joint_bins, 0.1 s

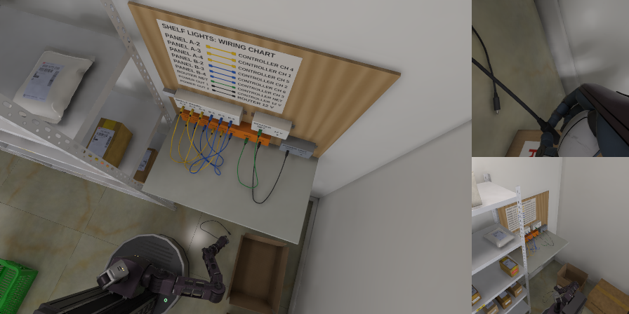R joints 23 82 -75 116 -9 -59 76, 359 -422 140, 6 -51 -86, 100 -2 7, 2, tips 15 28 91, 15 49 92, 6 37 56, -8 35 51, -18 34 46. Torso joints 25. Base. Camera 370 -474 1977, 31 10 -94, 32 -95 1

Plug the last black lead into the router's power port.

127 137 128 135 121 130 123 0 128 128 128 128 128 128 128 128 127 128 129 127 128 128 128 128 128 128 128
